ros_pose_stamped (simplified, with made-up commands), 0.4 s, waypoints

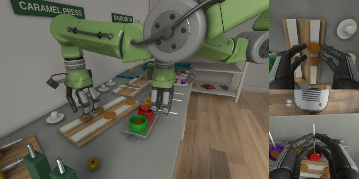R 369 62 47, 0 0 -100, -11 99 0, 0, tips 18 -8 147, 18 8 148, -18 9 147, -18 -8 147. L 607 195 49, 0 0 -100, 99 -11 0, 41, tips 18 28 146, 18 -29 146, -18 -29 146, -18 29 146. Base. Camera 226 461 298, 49 -78 -39, -85 -52 -3
right_pose: {position: {x: 0.3690, y: 0.0621, z: 0.0474}, orientation: {x: -0.054, y: 0.999, z: -0.001, w: 0.001}}
right_gripper: {position: 0.0003}
right_thumb: {thumb_x: 0.0185, thumb_y: -0.0081, thumb_z: 0.1467}
right_index: {index_x: 0.0184, index_y: 0.0082, index_z: 0.1475}
right_middle: {middle_x: -0.0184, middle_y: 0.0089, middle_z: 0.1466}
right_ring: {ring_x: -0.0184, ring_y: -0.0075, ring_z: 0.1469}
left_pose: {position: {x: 0.6071, y: 0.1950, z: 0.0490}, orientation: {x: 0.746, y: 0.666, z: -0.001, w: 0.001}}
left_gripper: {position: 0.0410}
left_thumb: {thumb_x: 0.0185, thumb_y: 0.0285, thumb_z: 0.1462}
left_index: {index_x: 0.0184, index_y: -0.0285, index_z: 0.1463}
left_middle: {middle_x: -0.0184, middle_y: -0.0286, middle_z: 0.1462}
left_ring: {ring_x: -0.0184, ring_y: 0.0286, ring_z: 0.1463}
base: {forward: 0.0000, left: 0.0000, turn_left: 0.000}

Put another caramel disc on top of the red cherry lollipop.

right_pose: {position: {x: 0.3699, y: 0.0603, z: 0.0419}, orientation: {x: -0.051, y: 0.999, z: -0.001, w: 0.003}}
right_gripper: {position: 0.0000}
right_thumb: {thumb_x: 0.0185, thumb_y: -0.0045, thumb_z: 0.1454}
right_index: {index_x: 0.0184, index_y: 0.0027, index_z: 0.1458}
right_middle: {middle_x: -0.0184, middle_y: 0.0034, middle_z: 0.1443}
right_ring: {ring_x: -0.0184, ring_y: -0.0019, ring_z: 0.1448}
left_pose: {position: {x: 0.6050, y: 0.1952, z: 0.0399}, orientation: {x: 0.746, y: 0.666, z: -0.003, w: -0.001}}
left_gripper: {position: 0.0406}
left_thumb: {thumb_x: 0.0185, thumb_y: 0.0276, thumb_z: 0.1461}
left_index: {index_x: 0.0184, index_y: -0.0277, index_z: 0.1462}
left_middle: {middle_x: -0.0184, middle_y: -0.0278, middle_z: 0.1461}
base: {forward: 0.0000, left: -0.0004, turn_left: 0.000}
